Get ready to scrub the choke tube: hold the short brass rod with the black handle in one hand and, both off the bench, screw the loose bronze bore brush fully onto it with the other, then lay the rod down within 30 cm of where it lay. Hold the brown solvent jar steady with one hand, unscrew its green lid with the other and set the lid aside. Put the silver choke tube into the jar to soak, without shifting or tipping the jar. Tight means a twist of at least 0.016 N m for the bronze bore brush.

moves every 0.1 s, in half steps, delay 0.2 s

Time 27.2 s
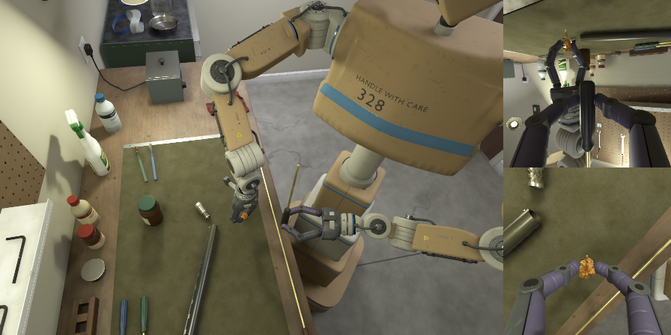C554 R504709359500600500571500570016t500483645i500516646e486605399 L533687343404525515485500401013t500515645i500486646e640639308

R516390465502476502500
R517384461502476500500
R519384461502476500500e532412474
R517382461500474500500e539406477
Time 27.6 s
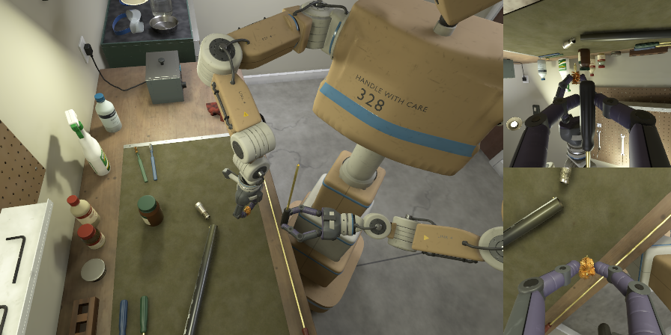C554 R506687352500600500560500580016t500483645i500516646e488591396 L533687343404525515485500401013t500515645i500486646e640639308

R518386463500474500500e545412481
R518384463502474500500e553418480
R520386465502476500500e559422484
R526384472500474500500e564422492
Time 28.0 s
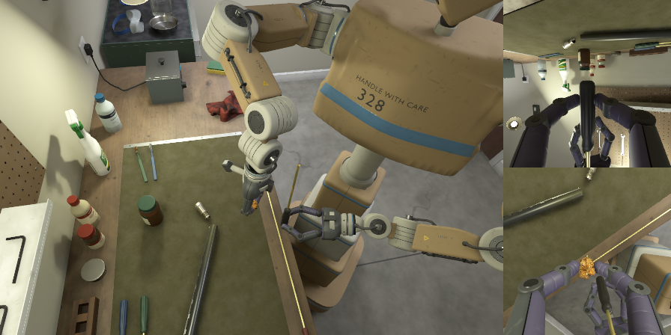C554 R510661343500600500543500590016t500483645i500516646e497570392 L533687343404525515485500401013t500515645i500486646e640639308

R531384482500474500500e564428498
R540386495500474500500e567428506
R547386507500474500500e567430516
R551390517500476500500
